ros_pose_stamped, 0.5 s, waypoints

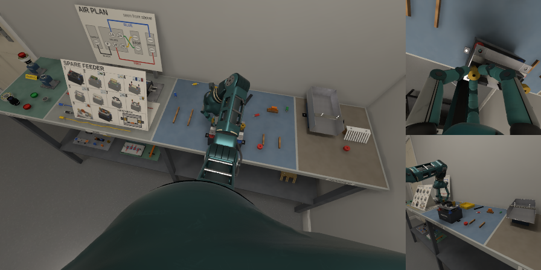R 573 -137 1008, 0 0 -100, -50 -86 0, 20, tips 0 -17 151, 17 10 152, -16 9 152. Base. Camera 98 -11 1688, 51 -8 -86, -16 -99 0
pose: {position: {x: 0.5730, y: -0.1369, z: 1.0083}, orientation: {x: 0.965, y: -0.262, z: 0.000, w: 0.001}}
gripper: {position: 0.0198}
thumb: {thumb_x: 0.0000, thumb_y: -0.0174, thumb_z: 0.1514}
index: {index_x: 0.0167, index_y: 0.0096, index_z: 0.1518}
middle: {middle_x: -0.0156, middle_y: 0.0090, middle_z: 0.1520}
base: {forward: 0.0000, left: 0.0000, turn_left: 0.000}

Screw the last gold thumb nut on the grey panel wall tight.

pose: {position: {x: 0.5728, y: -0.1361, z: 1.0084}, orientation: {x: 0.715, y: -0.700, z: 0.001, w: -0.002}}
gripper: {position: 0.0042}
thumb: {thumb_x: 0.0000, thumb_y: -0.0122, thumb_z: 0.1493}
index: {index_x: 0.0092, index_y: 0.0054, index_z: 0.1482}
middle: {middle_x: -0.0083, middle_y: 0.0048, middle_z: 0.1484}
base: {forward: 0.0001, left: 0.0000, turn_left: 0.000}
